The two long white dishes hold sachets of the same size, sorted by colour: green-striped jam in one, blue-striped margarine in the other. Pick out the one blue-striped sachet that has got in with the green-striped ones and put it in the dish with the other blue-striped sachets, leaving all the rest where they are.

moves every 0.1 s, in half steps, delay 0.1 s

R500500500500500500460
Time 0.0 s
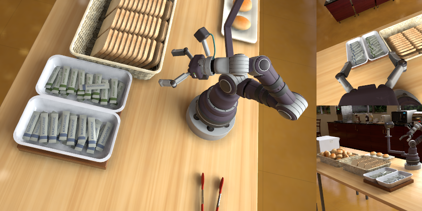C560 R524652369421554529534499594092e600645343

R496498499496496501460
R490496500489490504460
R476490501475478509500
R460484506459466517460
R440484517443460520462
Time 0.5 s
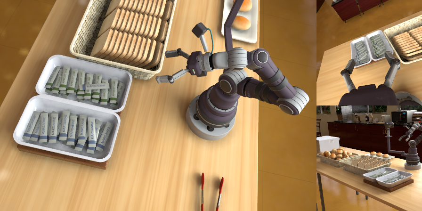C560 R521651369417554516525509596074e600643345

R425492532433462523500
R416504547431470521500
R410526558436484516500
R408550565446494507500
R411572562461504500500
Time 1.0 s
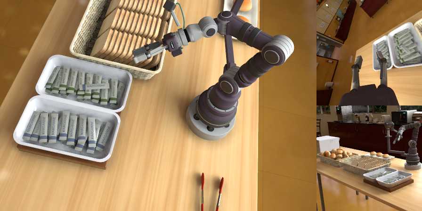C560 R503652378412538473499557582040e585624367

R418588558476508493500
R429602550492512490500
R440608544505512487500
R454606532517508484500
R463600526523506485500e432532506
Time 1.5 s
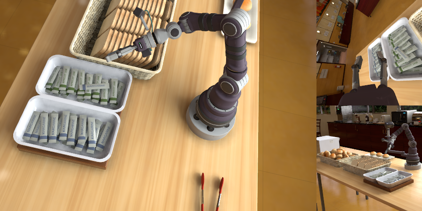C560 R487673389412540473507566575040e563626387

R474590522528502486500e425532475
R481576514534498487500e424534449
R486564511537494490500e431538437
R488556509539492492500e440542439
R488558509541488491500e444550440
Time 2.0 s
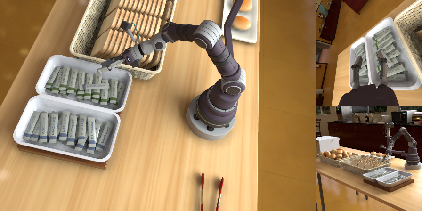C560 R482691393417554484512546588040e547634383

R486562503552480493500e441574425
R487562497560472493500e442596412
R488548490556470496500e458594421
R492530490542474497500e478574443
R494516493524484499500e489546470
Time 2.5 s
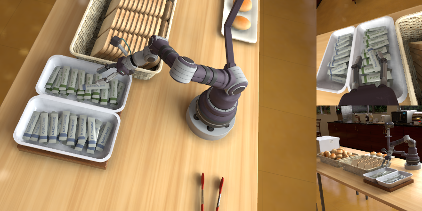C560 R479704393422562493497508600040e534650367

R499508496512492499500e495524487
Re499510494
hold
hold
hold
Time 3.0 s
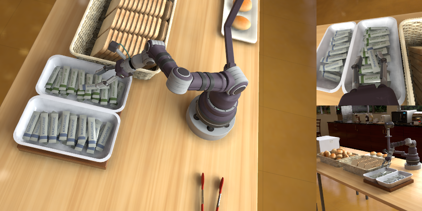C560 R478705392423563493491500600040e533657362

R497508503500496502500e493514506
R493520504501492504500e488530511
R489538504499490504500e485542517
R487548505499490506500e486544521
R488542503499492504500
R492530502
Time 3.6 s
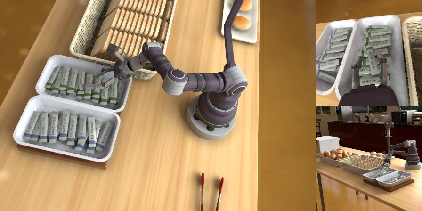C560 R477711393422561489486500599040e531663365

R496516501
Re499512496
hold
hold
hold
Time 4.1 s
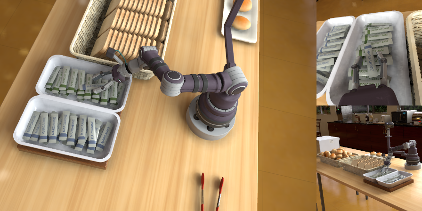C560 R476715393421560487484500599040e530666366

R500502500500500500478
hold
R500500500
hold
hold
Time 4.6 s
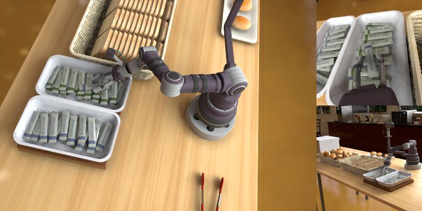C560 R476715393421560487484500599027e530667366

hold
hold
R500492500
R500482498
R499468496
R496460493
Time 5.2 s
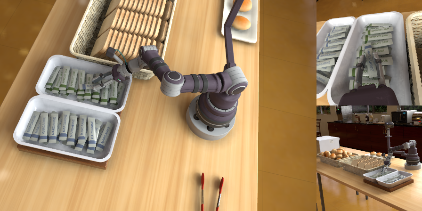C560 R476714393421560488484500599020e530666366

R494458489
R493464485
R494476489
R496486493
hold
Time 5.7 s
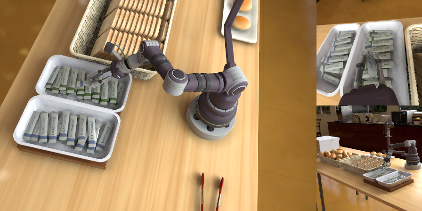C560 R475706391421560488484500599020e531661364

hold
hold
R493498487
R483496471
R469492441
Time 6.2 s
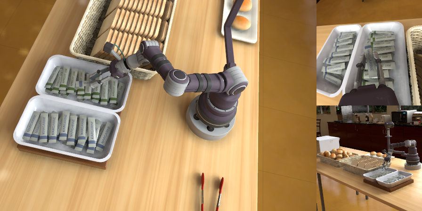C560 R474705389421560487484500599020e532660363

R455492416
R445494397
R442500390500500500500
R442510390
R445522395500500500500
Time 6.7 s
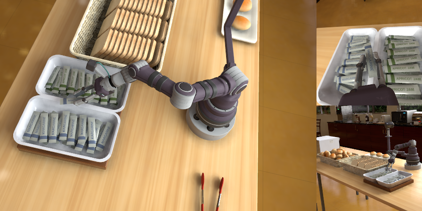C560 R463704369421561488484500599020e536660354

R455538414
R468548435
R482548463
R492538483
R497524495
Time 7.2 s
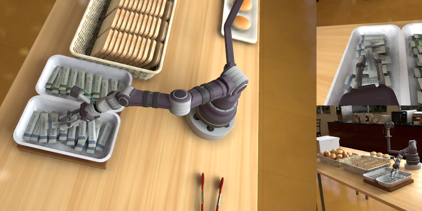C560 R455713354421561488484500599020e535667352

R500512498
hold
R500502500
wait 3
R500500500500500498520
hold
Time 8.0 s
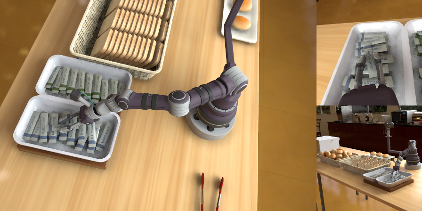C560 R455715353421561488484500599020e535670353

hold
hold
hold
hold
R500492502
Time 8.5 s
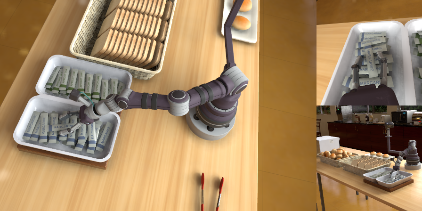C560 R454715353422561488484500599040e535670353

R502480502
R513460501
R525440503
R542424507
R559418510e544442458
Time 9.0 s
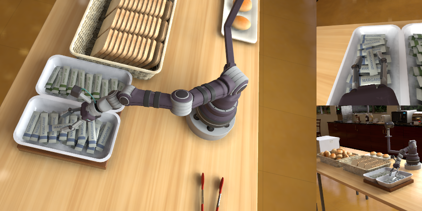C560 R456709354422561488484500599040e536665351

R566422510
R559432510
R545452509
R526472505500500500500
R513488501
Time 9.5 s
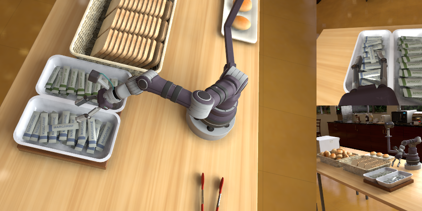C560 R469693356422561487484500599040e546653344

R504496501
hold
hold
hold
hold
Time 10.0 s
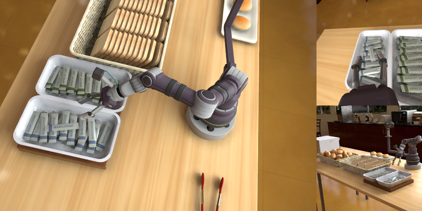C560 R471691356422561488484500599040e547652343

hold
hold
hold
hold
hold
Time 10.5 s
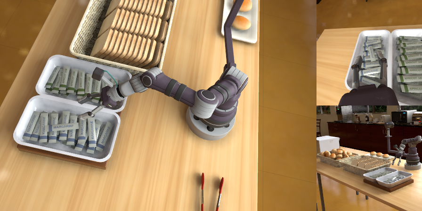C560 R471691356422561488484500599040e547652343

done
